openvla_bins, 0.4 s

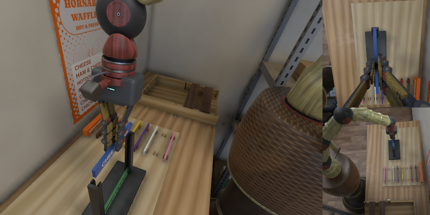R -112 84 416, -17 86 47, -94 -28 17, 7. Camera 574, 13 -81 -57

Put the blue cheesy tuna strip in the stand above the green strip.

126 141 138 128 128 128 0
